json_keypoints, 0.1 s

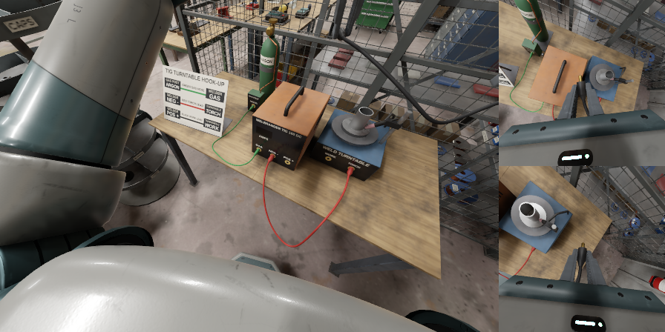R 723 -544 472, 27 -18 -95, 12 -97 22, 21. L 732 -94 545, 40 -16 -90, 14 -96 23, 20. Base. Head 14 55. Camera 127 14 707, 55 14 -82, 24 -97 0
{"right": {"points": [691.0, -522.4, 585.2, 721.0, -524.5, 467.3, 725.9, -563.7, 476.2]}, "left": {"points": [684.4, -74.6, 653.1, 735.0, -113.5, 549.4, 729.5, -74.6, 540.0]}, "base": [0.0, 0.0, 0.000], "head": [0.245, 0.961]}

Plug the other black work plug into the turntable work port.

{"right": {"points": [690.7, -522.5, 585.7, 721.8, -534.1, 469.9, 724.4, -554.1, 474.4]}, "left": {"points": [684.1, -74.5, 653.4, 733.1, -103.8, 547.4, 730.4, -84.2, 542.6]}, "base": [-52.7, -25.3, -0.004]}
